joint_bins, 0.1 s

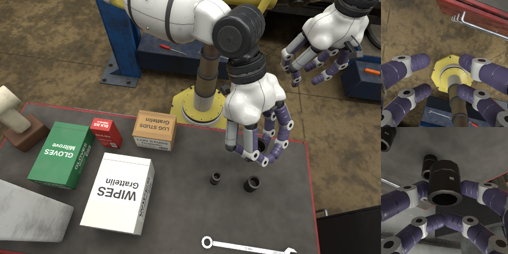R joints 118 9 -100 73 -73 61 111, 854 133 169, 40 40 -82, -70 72 0, 47, tips 30 -36 235, 29 37 234, -29 11 226, -29 -11 226. L joints 144 40 -117 105 -49 91 -19, 561 280 187, 0 0 -100, 25 -97 0, 47, tips 29 36 235, 29 -36 234, -29 -36 235, -29 35 234. Torso joints 571. Camera 1111 -78 748, -48 0 -88, -9 100 4

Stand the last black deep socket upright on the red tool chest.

123 119 130 114 129 129 119 40 128 128 128 128 128 128 128 128 128 128 128 128 128 128 128 128 128 128 128 59 128 128 128 128 128 128 128 128 128 128 128 128 128
